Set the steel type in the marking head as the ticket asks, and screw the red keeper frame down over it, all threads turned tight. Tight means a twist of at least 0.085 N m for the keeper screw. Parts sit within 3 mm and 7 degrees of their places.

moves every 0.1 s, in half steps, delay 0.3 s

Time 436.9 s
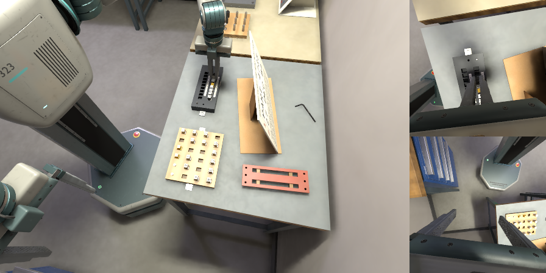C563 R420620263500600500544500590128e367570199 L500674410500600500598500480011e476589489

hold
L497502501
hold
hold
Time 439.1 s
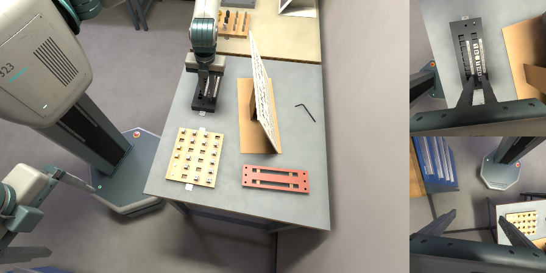C563 R420620263500600500544500590128e368570199 L492670382500600500598500480022e493589469

L460502373
L460502373
L462502378
L466502390e521510378
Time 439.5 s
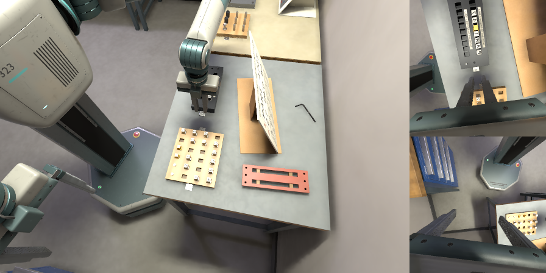C563 R420620263500600500544500590128e368570199 L486670362500600501598500480022e503591447

L472504413e512508403
L480510442e506510435
L488518466e501514461
L494522484e500516481
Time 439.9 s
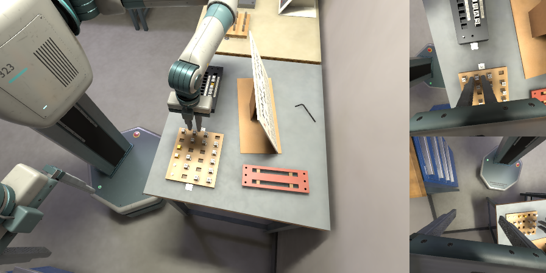C563 R419620263500600500544500590128e367570199 L481671344500600501598500480022e509593425

L497520493
hold
L499506502
hold
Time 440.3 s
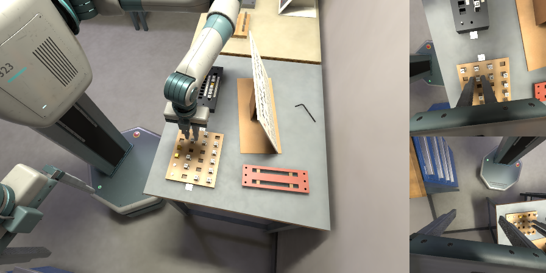C563 R419620263500600500544500590128e367570199 L479674338500600500598500480022e509595416

hold
hold
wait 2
L500498504
hold
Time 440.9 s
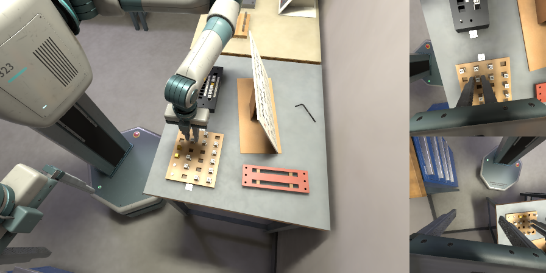C563 R419620263500600500544500590128e367570198 L479675337500600500598500480022e509596416

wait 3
L499514502
L499528502
L498532503
L499524502
